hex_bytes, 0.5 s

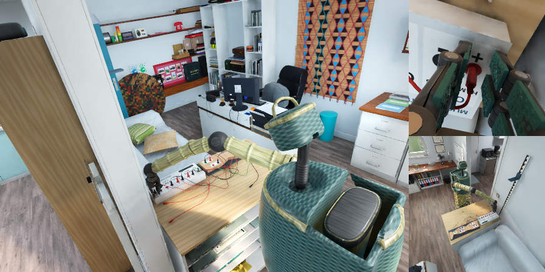R -481 1044 1198, -14 97 22, -84 0 -55, 24. Base. Camera 1954, -6 48 88, 99 13 0

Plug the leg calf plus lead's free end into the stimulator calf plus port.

7837686678378A78F5C8D800800800
